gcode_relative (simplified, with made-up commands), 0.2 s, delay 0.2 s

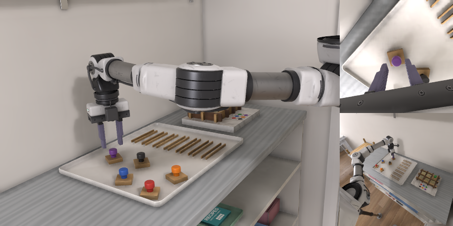R 825 154 63, 0 0 -100, -58 -82 0, 38. Base. Camera 168 886 435, 50 -81 -29, -86 -51 -6

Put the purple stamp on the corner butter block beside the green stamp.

G91 G1 X0.0 Y0.1 Z-9.7 A0.0 B0.0 C0.0 S14.1
